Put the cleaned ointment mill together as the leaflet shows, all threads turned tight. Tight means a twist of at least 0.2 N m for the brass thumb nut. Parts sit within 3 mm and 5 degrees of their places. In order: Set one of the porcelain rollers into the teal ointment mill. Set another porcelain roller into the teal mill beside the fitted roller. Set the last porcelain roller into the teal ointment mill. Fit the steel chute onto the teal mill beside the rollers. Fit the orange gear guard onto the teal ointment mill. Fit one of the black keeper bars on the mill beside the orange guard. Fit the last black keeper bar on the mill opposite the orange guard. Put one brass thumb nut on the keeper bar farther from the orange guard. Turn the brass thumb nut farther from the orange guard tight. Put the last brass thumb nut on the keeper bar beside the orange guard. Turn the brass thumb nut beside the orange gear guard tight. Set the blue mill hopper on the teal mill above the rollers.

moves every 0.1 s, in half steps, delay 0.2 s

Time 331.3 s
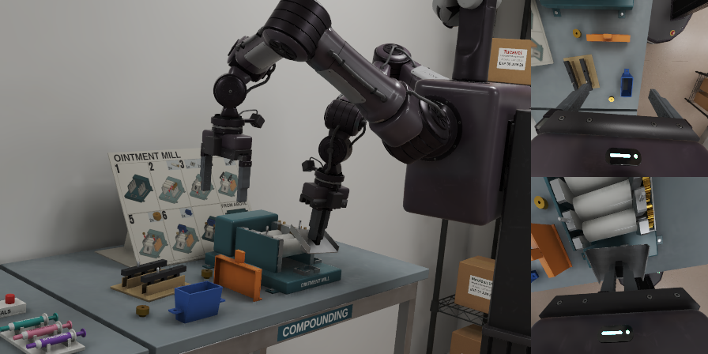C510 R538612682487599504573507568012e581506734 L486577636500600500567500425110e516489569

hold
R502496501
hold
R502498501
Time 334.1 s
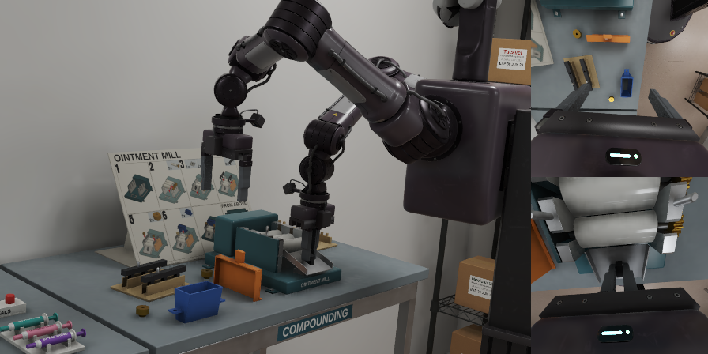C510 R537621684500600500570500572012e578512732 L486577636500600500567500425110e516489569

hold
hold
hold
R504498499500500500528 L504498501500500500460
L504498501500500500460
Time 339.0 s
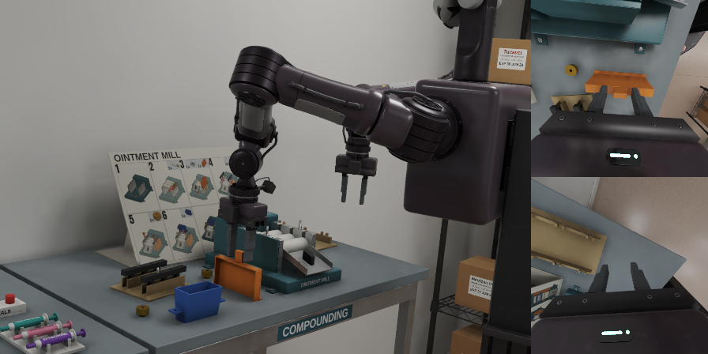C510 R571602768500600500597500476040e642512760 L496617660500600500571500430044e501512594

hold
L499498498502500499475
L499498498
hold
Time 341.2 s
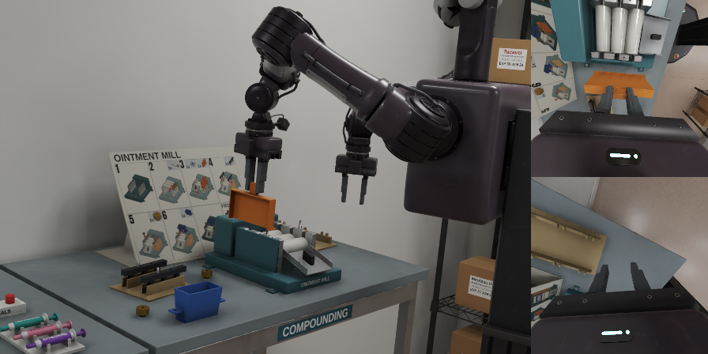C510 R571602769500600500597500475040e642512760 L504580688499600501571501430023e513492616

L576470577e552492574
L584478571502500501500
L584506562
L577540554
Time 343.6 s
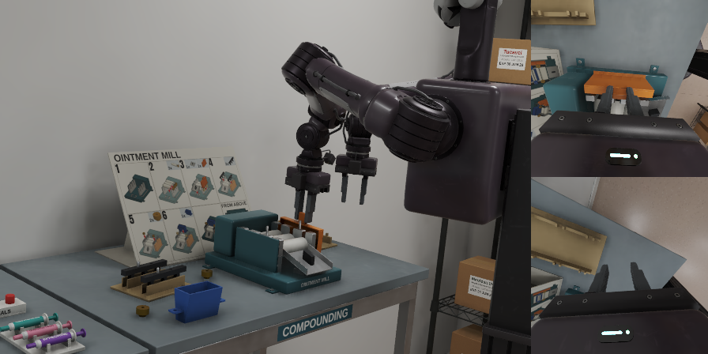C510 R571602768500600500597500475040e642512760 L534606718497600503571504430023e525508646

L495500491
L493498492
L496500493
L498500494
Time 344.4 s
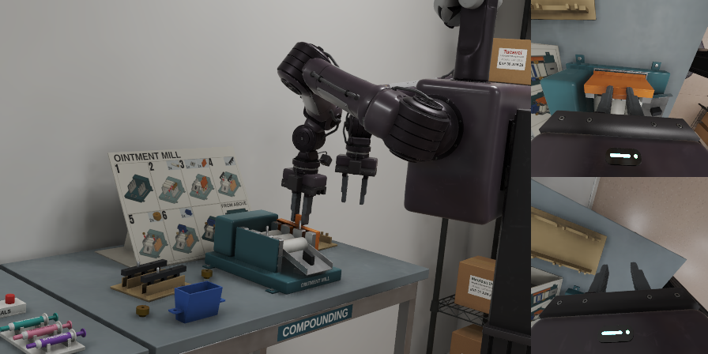C510 R571602768500600500597500475040e642512760 L532607716498600503571504430023e524509644

L502500493
L502500493499500498500
hold
L499500496498500499500
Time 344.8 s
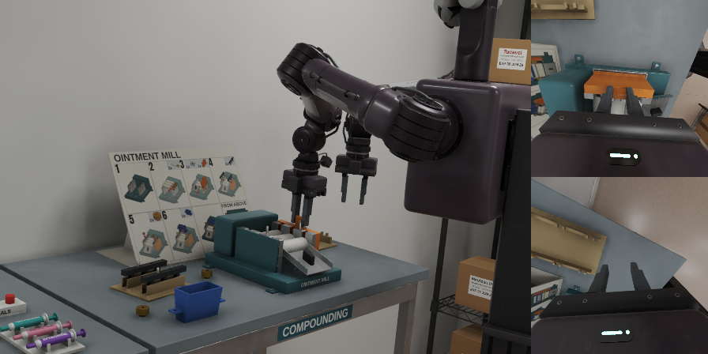C510 R571602768500600500597500475040e642512760 L532608716498600503571503430023e523509644

L499502496497500497500
L499502498497500497500
L499502498
L499504496
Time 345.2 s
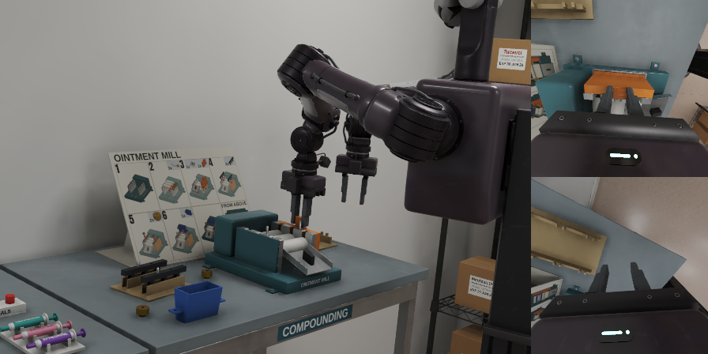C510 R571602768500600500597500475040e642512760 L532608716501600501571501430023e524510645

L501506496
L501506498
L499504498
hold
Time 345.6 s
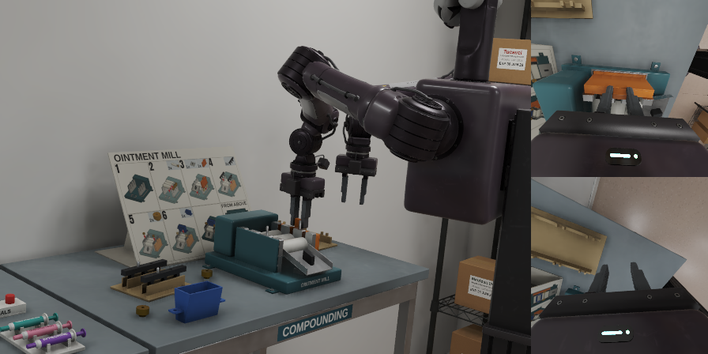C510 R571602768500600500597500475040e642512760 L532610717501600501571500430023e524511646

hold
L501500498500500500513
hold
hold
hold
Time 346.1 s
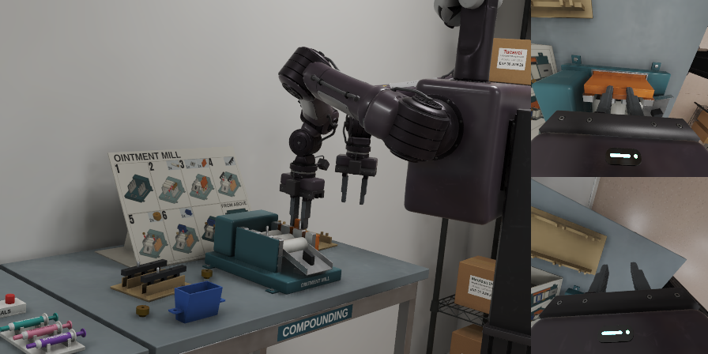C510 R571602768500600500597500475040e642512760 L532610717501600501571500430023e525511646

hold
L501498496
L501486496
L501462496
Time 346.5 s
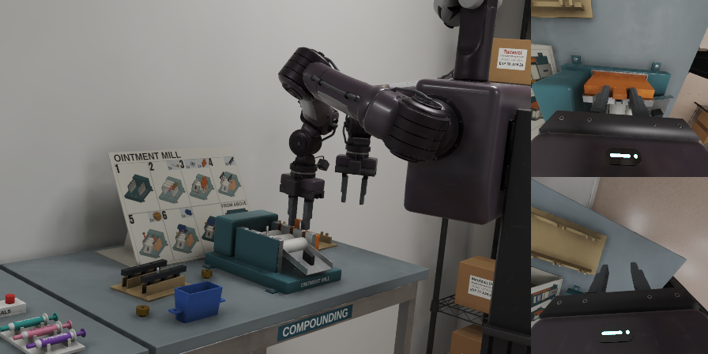C510 R571602768500600500597500475040e642512760 L532610717501600501571500430036e525511646

L490444488500486500500
L470438471500460500500
L448450453500436500500
L426476437499416498500
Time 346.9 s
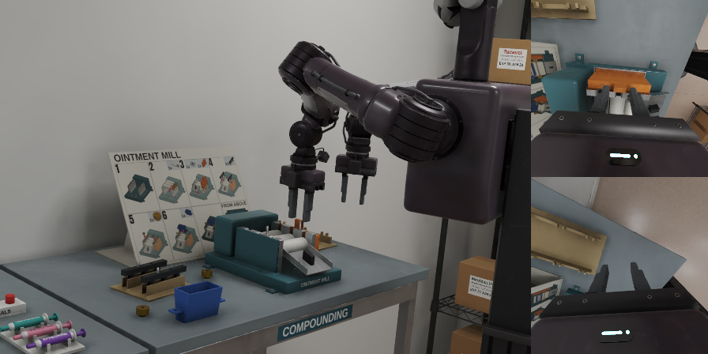C510 R571602768500600500597500475040e642512760 L530601715501600501577500436036e522506642

L418498429499404498500e455504441
L420510430498400501500e462506445
L424510435498400501500e465514448
L429512438500400500500e470512450
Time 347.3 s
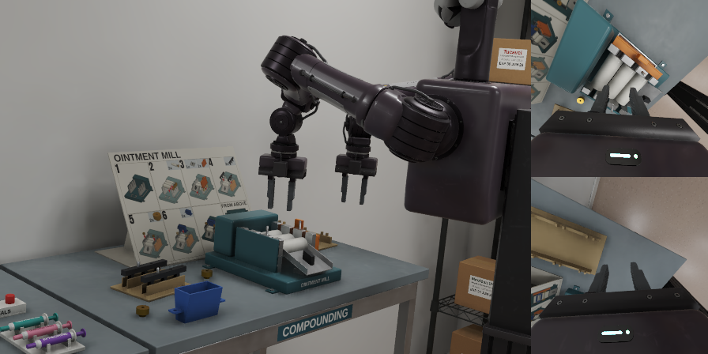C510 R571602768500600500597500476040e642512760 L514597702501600501600499497036e512506628

L431512437500400500500e475512453
L431512437499402498500e476520455
L429512438499402498500e481514460
L430512440498400501500e487508464
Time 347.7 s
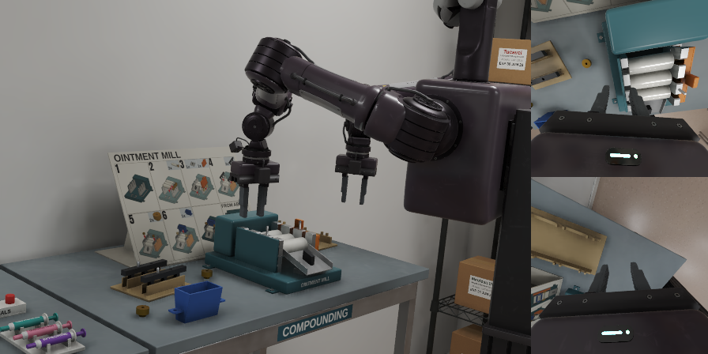C510 R571602768500600500597500475040e642512760 L498600688500600501574499568036e505509615

L430510440498400501500
L429512438500400500500
L426516435500400500500
L421520432498400501500e491522471
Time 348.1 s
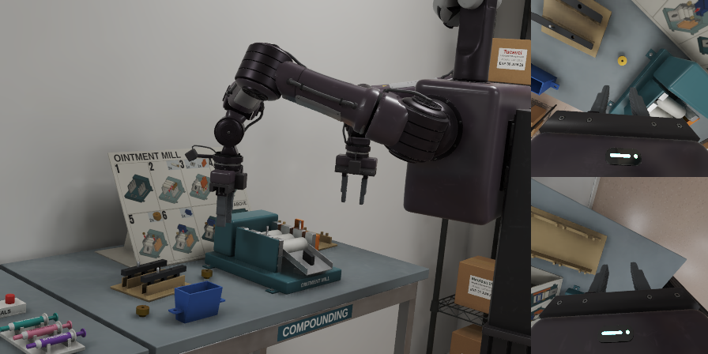C510 R571602768500600500597500475040e642512760 L481603675501600501506499600036e502513605

L423528433500406500500e494516481
L434540443500418500500e494526487
L451548456500438500500e494536500
L475546478499462502500
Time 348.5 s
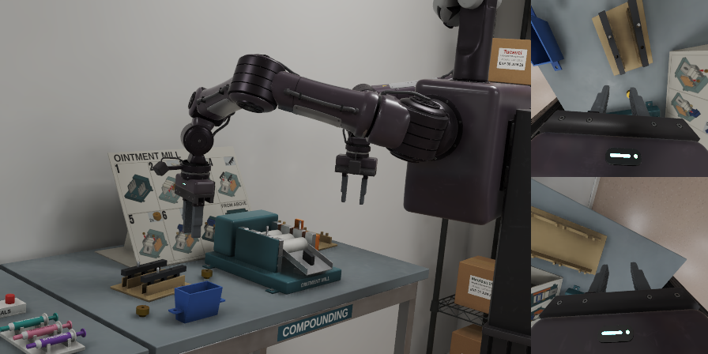C510 R571602768500600500597500475040e642512760 L464609661501600501437500578036e500518599

L493534492499482502500
hold
L504502499
L504498499502500499500
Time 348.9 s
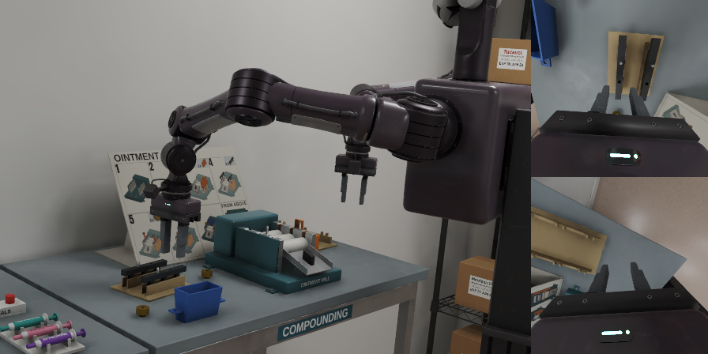C510 R571602768500600500597500475040e642512760 L459618657500600500419500559036e499522599

hold
L501498496500500500500
L501508498
L501528498
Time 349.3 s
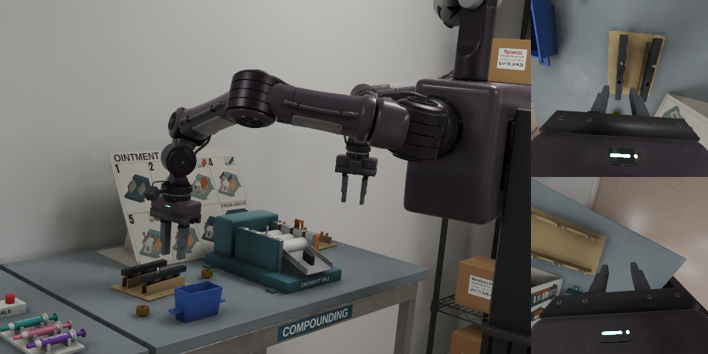C510 R571602768500600500597500475040e642512760 L459618657500600501419500559036e499522599

L503540497
L503540495
L501530498
L501514498
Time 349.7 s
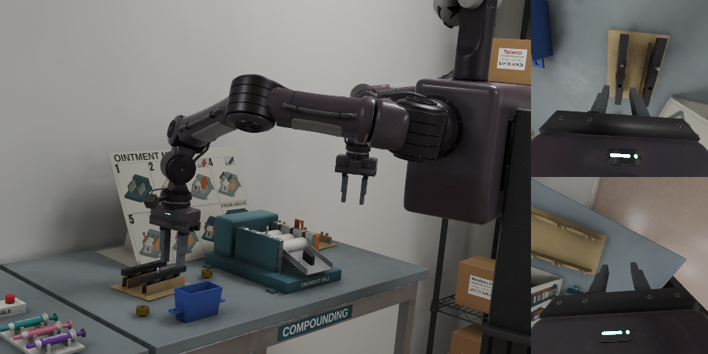C510 R571602768500600500597500475040e642512760 L459624657500600500419500559036e499527600

hold
hold
hold
hold
L501500498500500500472
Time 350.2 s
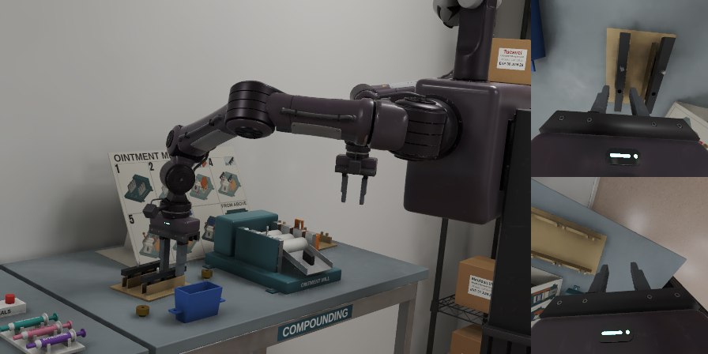C510 R571602768500600500597500475040e642512760 L459627657500600500419500559036e499528600

hold
hold
hold
hold
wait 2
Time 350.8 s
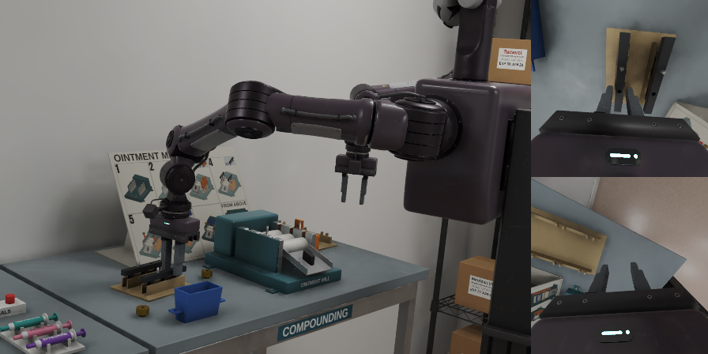C510 R571602768500600500597500475040e642512760 L459627657500600500419500559013e499528601

hold
L503486497500500500495
L503462497500500500504
L506434500500506500500
L519414509500522500500
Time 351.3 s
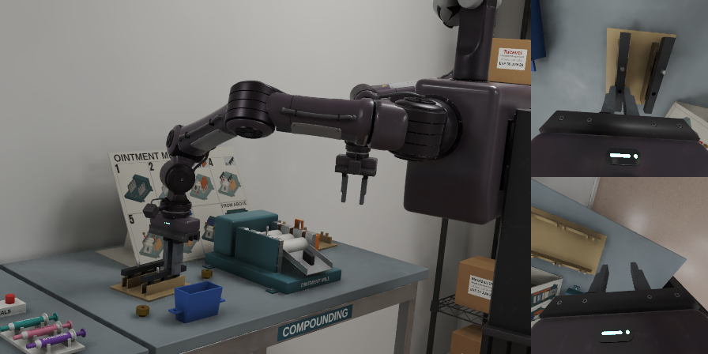C510 R571602768500600500597500475040e642512760 L459625657500600500419500559013e499526600

L540408523500536500500e508446506
L565418541500546500500e511448515
L584434556500554500500e513454528
L594452563500558500500e517454541
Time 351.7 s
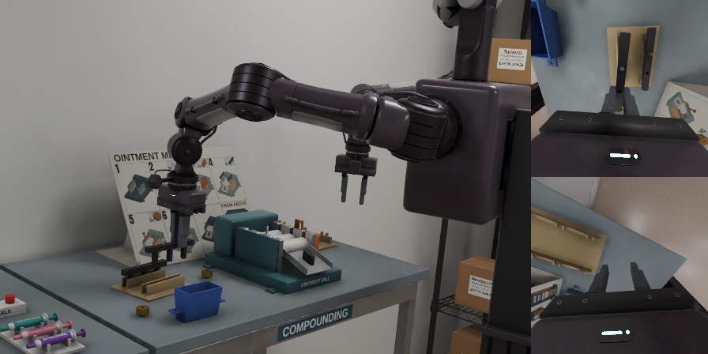C510 R571602768500600500597500475040e642512760 L465607661500600501432499574013e501515598

L599464566500562500500e521454550
L599468566500564500500
L599468566500564500500
L599468564499564498500
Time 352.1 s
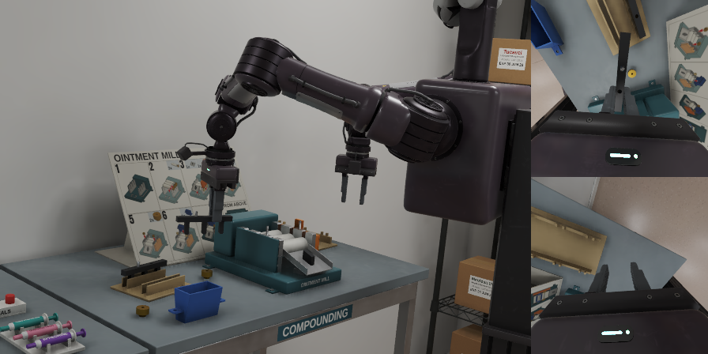C510 R571602768500600500597500475040e642512760 L486597676499600500473500596013e505505607

L599468564499564498500
L599468564502564499500
L601472565502560499500e543476566
L601482565500556500500e552480574
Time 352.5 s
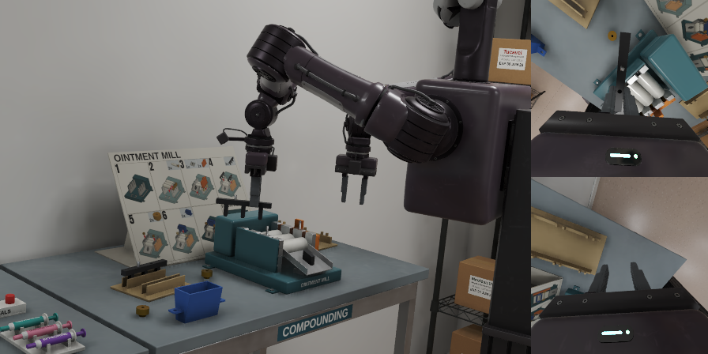C510 R571602768500600500597500475040e642512760 L508590691500600500522500597013e511499620

L591504558500552500500
L571538547502544499500
L544558528502530499500
L517554509502518499500
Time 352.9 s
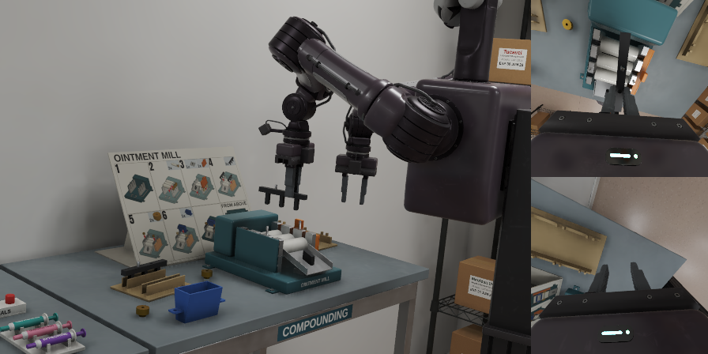C510 R572602768500600500597500475040e642512760 L529589706500600500561500579013e521498635

L504536499502508499500
L501516496e496520507
hold
hold
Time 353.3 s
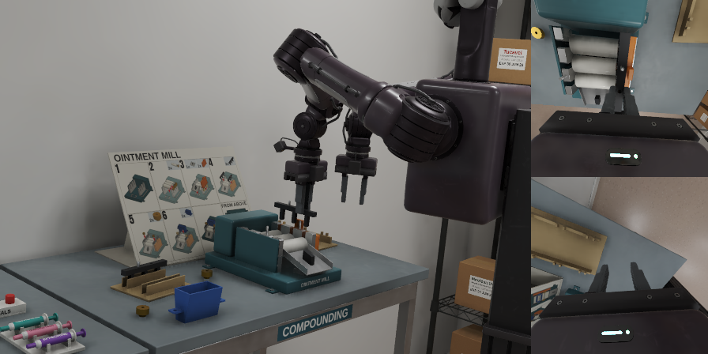C510 R571602768500600500597500476040e642512760 L533600708500600500570500571013e521503638

hold
hold
hold
L499500496
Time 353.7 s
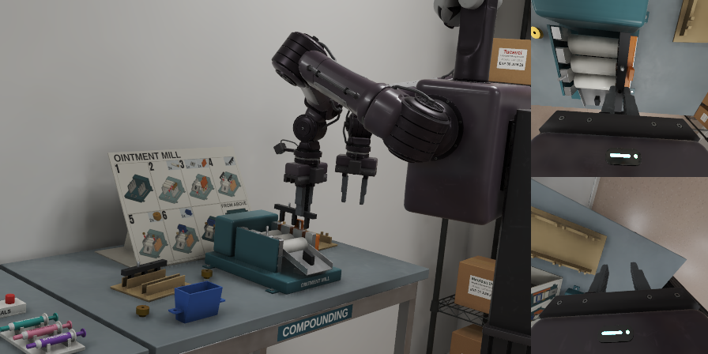C510 R571602768500600500597500475040e642512760 L533600709500600500570500572013e521504638

L499502496
L501506498
L501508498
L501510496
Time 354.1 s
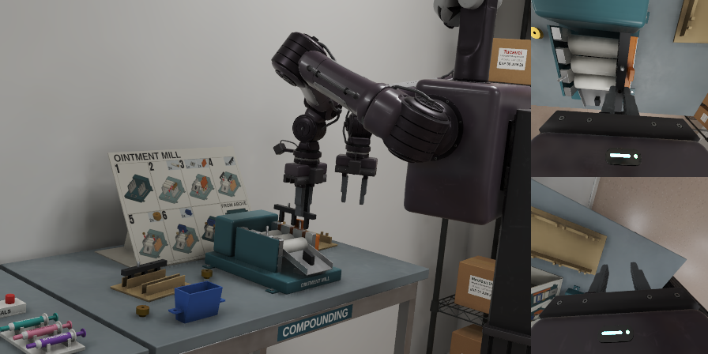C510 R571602768500600500597500475040e642512760 L532600709500600500570500572013e520504639

L501510496
L499510496
L499508498
L501508498
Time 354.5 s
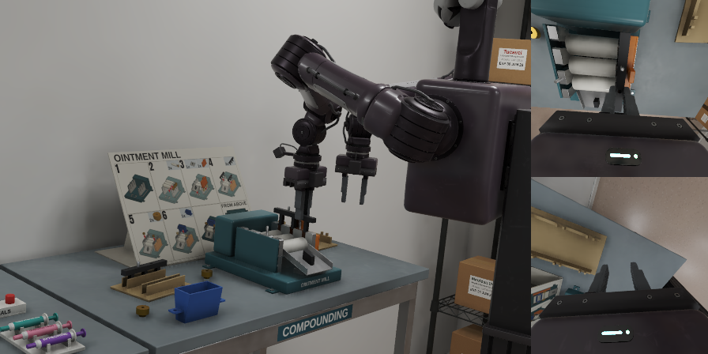C510 R571602768500600500597500475040e642512760 L533603709500600500570500572013e520506639

L501510496
L501510496
L501510498
L501508498
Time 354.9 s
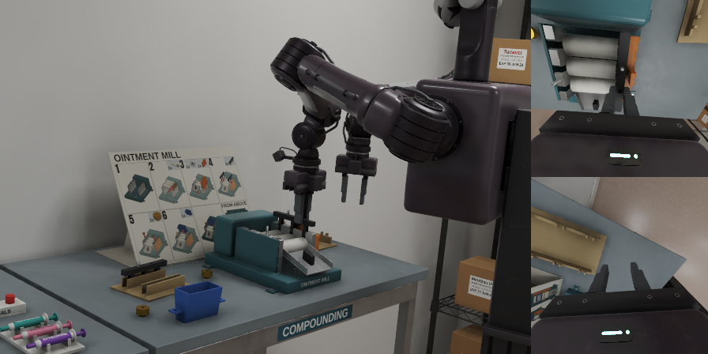C510 R571602768500600500597500475040e642512760 L532605709500600500570500572013e520507640

L501508496
L501510496
L501510498
L501504498
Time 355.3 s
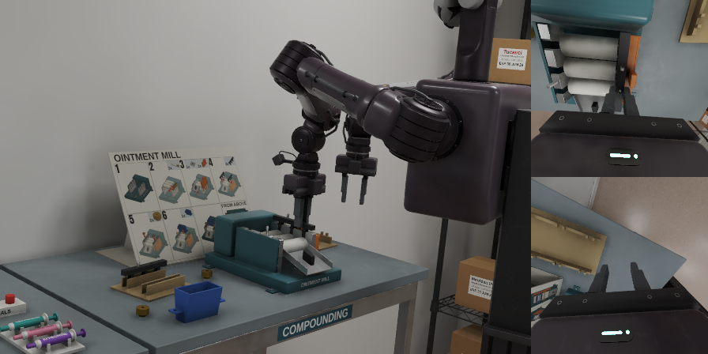C510 R571602768500600500597500475040e642512760 L532608709500600500570500572013e520508640

hold
hold
L501500496500500500523
hold
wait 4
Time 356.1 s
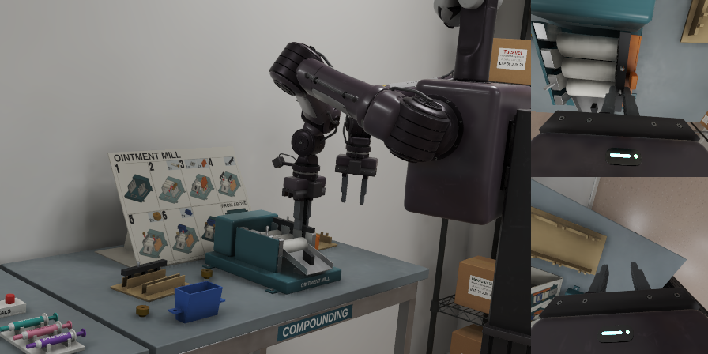C510 R571602768500600500597500475040e642512760 L533609709500600500570500572013e520509640

hold
hold
L501486498
L501462498
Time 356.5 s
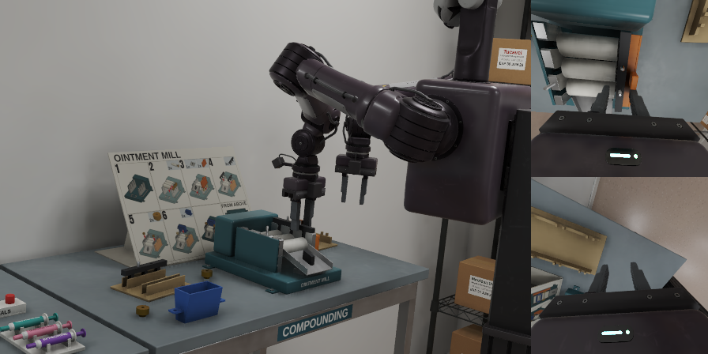C510 R571602768500600500597500475040e642512760 L532609709500600500570500572036e520509640

L488444489501494502500
L461438474500480500500
L431452460500464500500
L407480447500454500500
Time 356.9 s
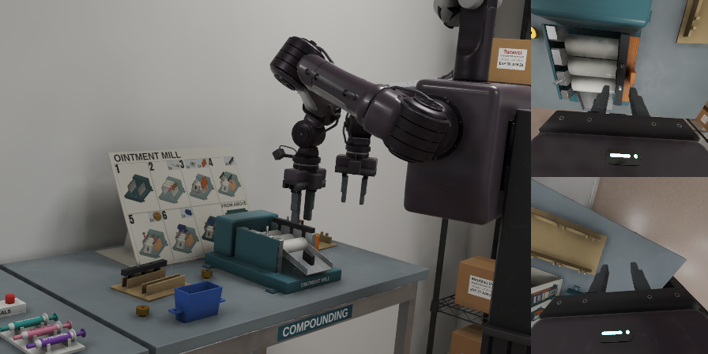C510 R571602768500600500597500475040e642512760 L530600707499600500567500574036e518503636

L393502438500448500500
L389512438500442500500e466514450
L392516441500438500500
L394516440500436500500
